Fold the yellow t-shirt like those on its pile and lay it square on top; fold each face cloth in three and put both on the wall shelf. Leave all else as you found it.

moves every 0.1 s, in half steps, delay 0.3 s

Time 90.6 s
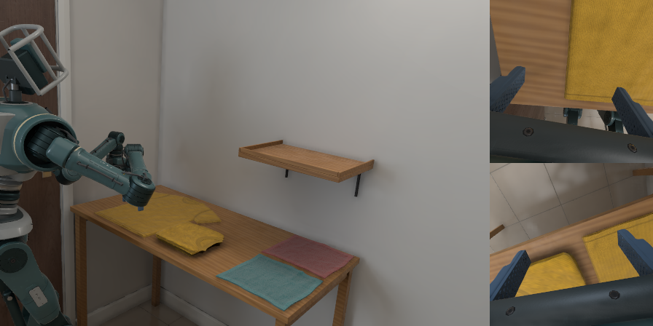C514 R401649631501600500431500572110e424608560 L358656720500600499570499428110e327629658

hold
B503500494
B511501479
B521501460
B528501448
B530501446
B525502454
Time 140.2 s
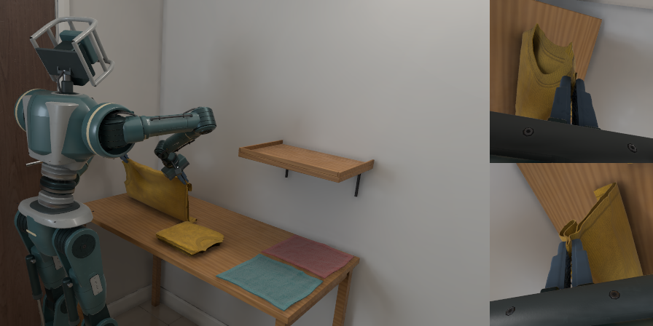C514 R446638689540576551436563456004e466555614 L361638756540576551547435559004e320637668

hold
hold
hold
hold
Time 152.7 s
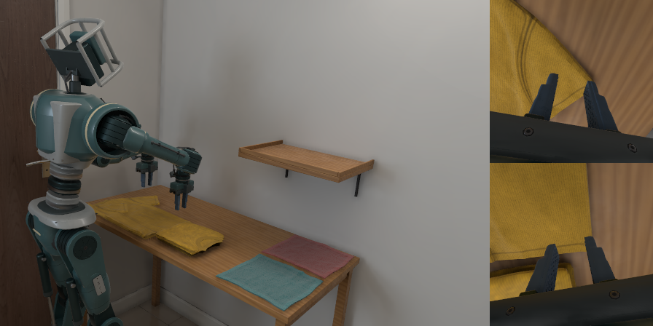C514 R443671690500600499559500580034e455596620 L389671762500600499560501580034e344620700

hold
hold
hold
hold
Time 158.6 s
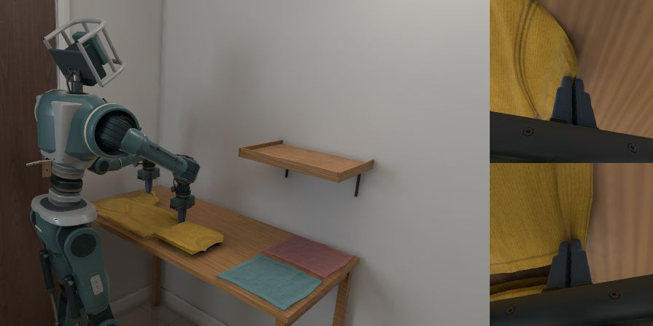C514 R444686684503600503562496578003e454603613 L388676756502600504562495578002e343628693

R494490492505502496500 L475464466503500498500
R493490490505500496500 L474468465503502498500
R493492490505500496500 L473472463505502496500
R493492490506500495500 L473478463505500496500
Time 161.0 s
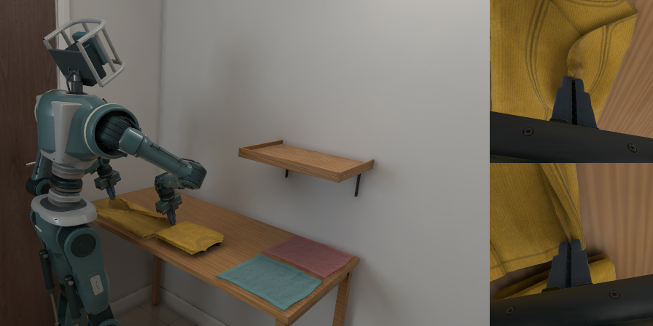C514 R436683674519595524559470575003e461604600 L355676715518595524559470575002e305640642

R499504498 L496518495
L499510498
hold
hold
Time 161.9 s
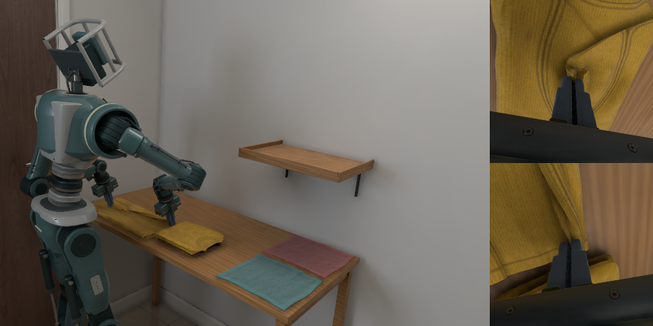C514 R435684673521594526559467574003e461605599 L354683713520595526559467574002e302638636

R498500497 L498500497495500504500
R496500495497500502500 L496500495
R495500494 L494500492498500501500
R494500492497500502500 L492500489497500502500
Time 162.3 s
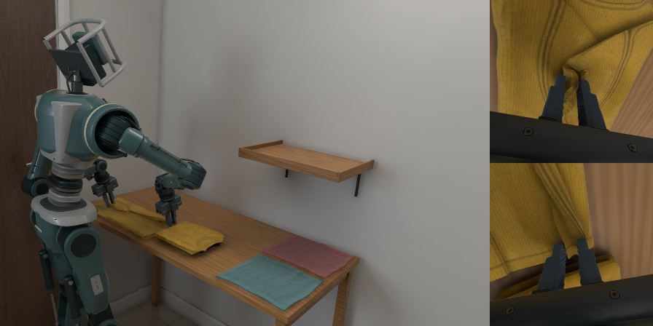C514 R435684673517596520560474576017e461604600 L353683713519595523560470575016e302638638

R492500489497500502500 L490500487497500502500
R490500487496500505500 L488500484495500504500
R489500486495500504500 L487502482495500504500
R490500487495500504500 L487502482495500504500
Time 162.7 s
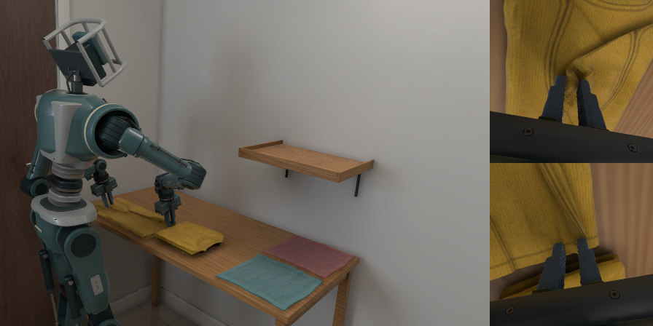C514 R434684672515597518560476576017e461604600 L352683711518596521560472575016e302638637

R489500488495500504500 L488500484495500504500
R489500488 L486500485495500504500
R488500487497500502500 L486500485
R489500486495500504500 L487500482495500504500e487494492
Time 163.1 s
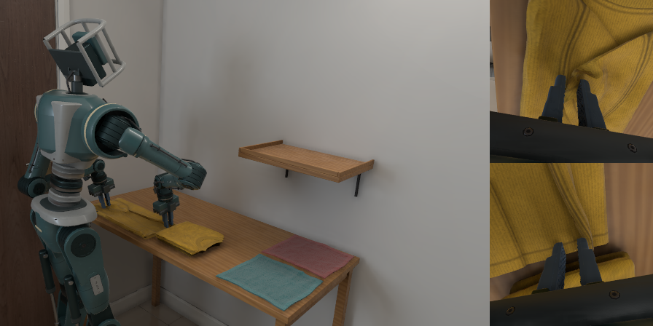C514 R432684669512598515561481577017e461604599 L349683707515597518561477576016e300637635

R489500486495500504500 L487500482495500504500
R490500487495500504500 L488500484495500504500
R489502486495500504500 L488500484495500504500
R490500487495500504500 L488498484
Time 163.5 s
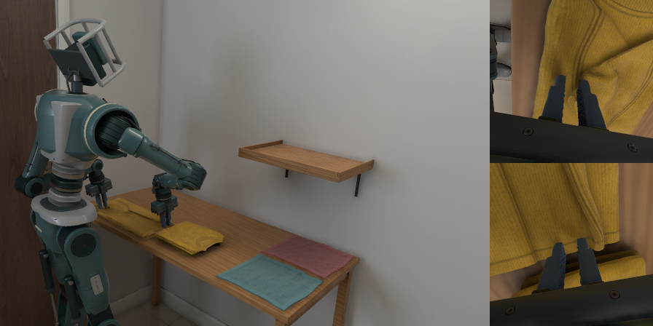C514 R429684666510599512562484577017e462604599 L346683704513598515561481577016e298636633

R490492487 L489494486498500501500
R492484489 L490486487
R493474490 L492476489
R494468492 L494468492
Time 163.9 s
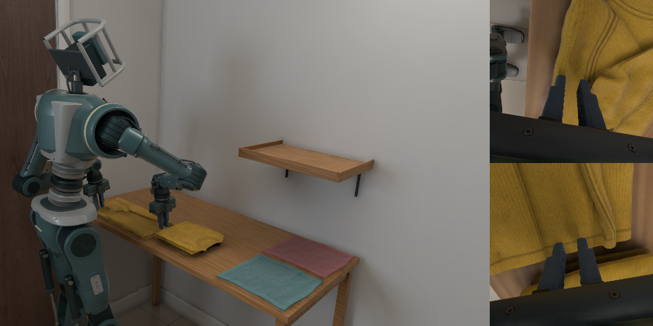C514 R427684663508599509562488578017e462604598 L344682701511599513561483577016e297635632

R495462494 L495462494
R498456494 L496456495
R499454498500498500500 L498456497
R500458500 L498458501
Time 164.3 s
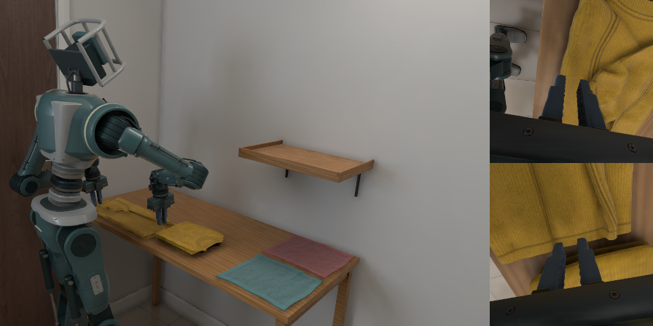C514 R426678661508599510562487577017e463602597 L342677699511599513561483577016e296634630

R500466500 L498466501
R500474500 L500474500
R500486500 L500486500
hold
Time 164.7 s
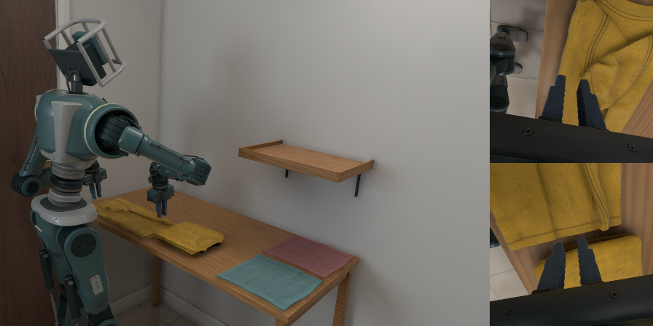C514 R425669661508599510561487578017e465599596 L342668699511599513561483577016e297635631

L500500500
hold
R500500500
B499498502
B498495506
B497491510
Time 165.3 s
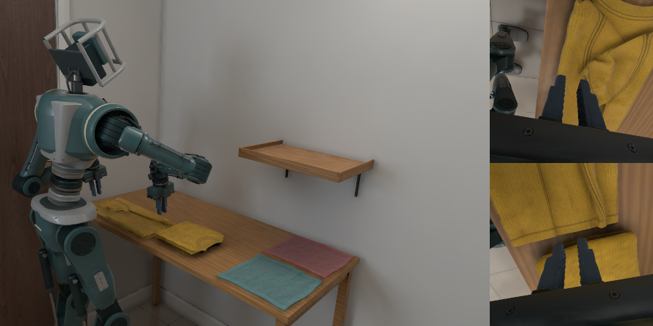C514 R425666661508599510561487578017e466597596 L342665698511599513561483577016e297635632

B496487514
B495483518
B495479522
B494476525
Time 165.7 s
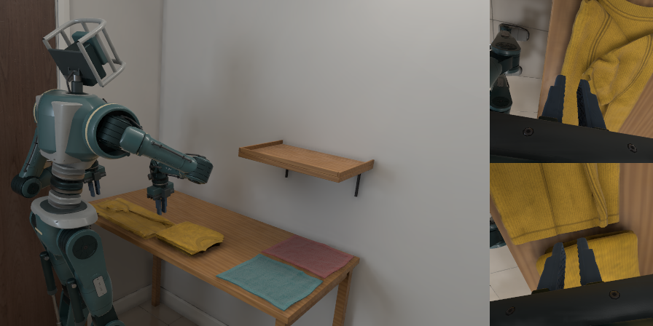C514 R425666660508599510560488579017e467597596 L341665696511599513560483578016e298635629

B493473529
B492470532
B491468535
B490466537
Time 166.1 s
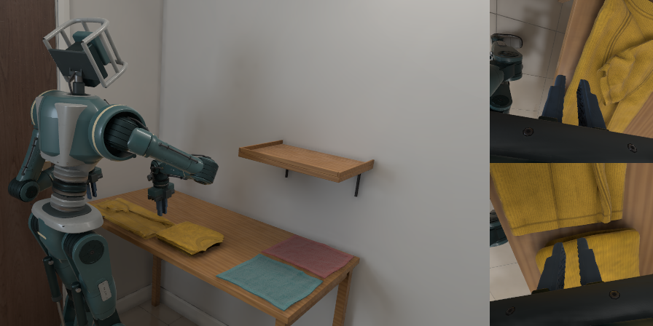C514 R427666656507599510553488584017e473597596 L340665686510599513554483583016e302635615

B490464538
B490462540
B490461542
B490460543
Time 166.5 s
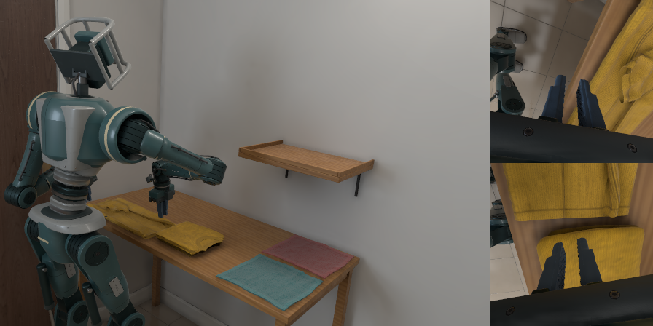C514 R428666652506599511545487588017e479597597 L339665673508599514546483587016e307635602

B490460543
L500500500498500501500 B490460543
B489460543
B489460542
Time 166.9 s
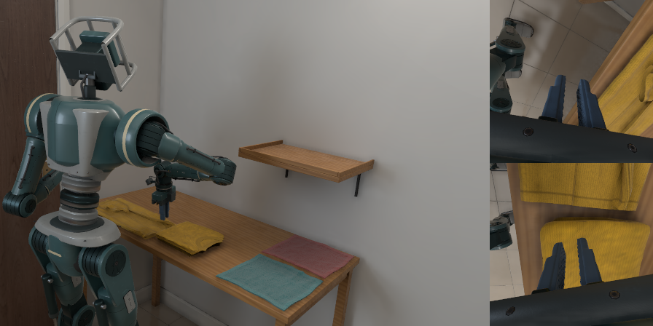C514 R431666647505599512534487593017e488597598 L340665657507599515535483592016e316635582

B490462540
B491463539
L501500502 B491466537
B491467535
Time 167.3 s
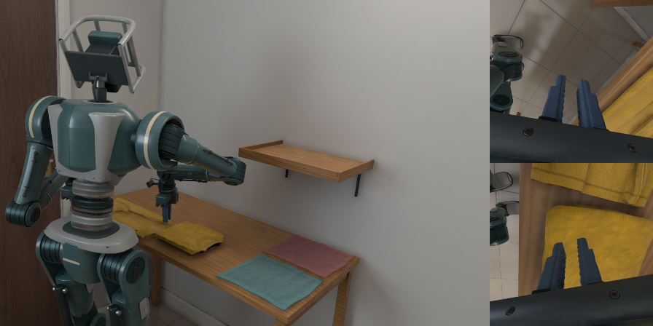C514 R434666642503599512522487597017e497597600 L343665640504599515523484596016e329635563

B492471532
B493473529
B493476526
B494479522
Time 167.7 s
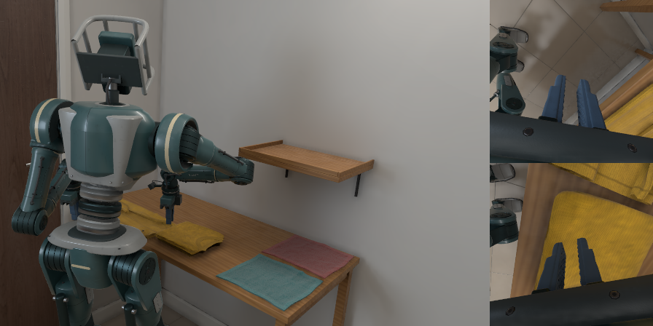C514 R438666637502599512511487599017e507597604 L347665625502599516511484598016e344636546

B495483518
B496487514
B497491511
B499494507
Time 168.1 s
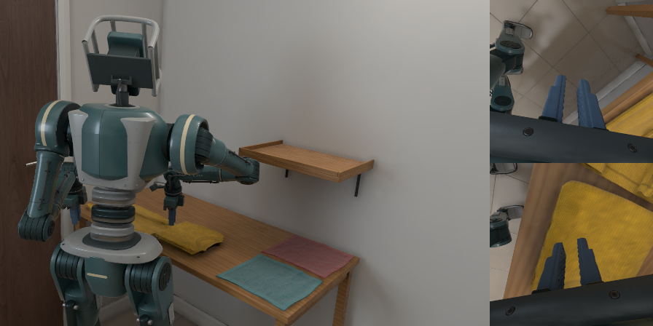C514 R440666635501599513505487599017e510597606 L351665617501599516505484599016e352636539

hold
hold
hold
hold
